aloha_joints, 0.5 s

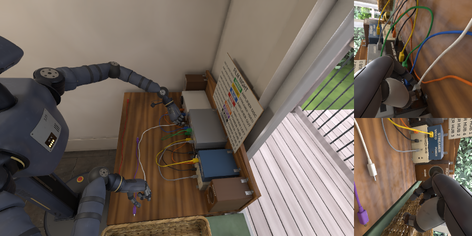R joints 70 50 -98 136 12 -94 49, 457 -206 96, 31 -55 -77, 89 46 3, 16, tips 15 25 124, 15 69 125, 6 44 74, -10 40 66, -21 39 59. L joints 69 49 -87 70 126 -33 -113, 680 263 41, 64 -1 -77, 2 100 0, 0, tips 15 -36 124, 16 -58 126, 6 -45 63, -10 -43 56, -22 -42 51. Torso joints 677. Base. Camera 501 -439 870, 14 66 -74, 99 -12 9
[1.199, 0.852, -1.517, 1.214, 2.199, -0.573, -1.967, 0.00, 0.015, -0.036, 0.124, 0.016, -0.058, 0.126, 0.006, -0.045, 0.063, -0.010, -0.043, 0.056, -0.022, -0.042, 0.051, 1.227, 0.870, -1.715, 2.374, 0.215, -1.644, 0.858, 0.17, 0.015, 0.025, 0.124, 0.015, 0.069, 0.125, 0.006, 0.044, 0.074, -0.010, 0.040, 0.066, -0.021, 0.039, 0.059, 0.677, 0.000, 0.000, 0.000]

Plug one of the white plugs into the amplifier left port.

[1.199, 0.837, -1.507, 1.185, 2.203, -0.589, -1.977, 0.00, 0.016, -0.050, 0.120, 0.018, -0.044, 0.121, 0.006, -0.045, 0.063, -0.010, -0.043, 0.055, -0.021, -0.042, 0.051, 1.227, 0.870, -1.715, 2.374, 0.215, -1.644, 0.858, 0.17, 0.015, 0.025, 0.125, 0.015, 0.068, 0.125, 0.006, 0.044, 0.074, -0.010, 0.040, 0.066, -0.021, 0.039, 0.059, 0.677, 0.000, 0.000, 0.000]
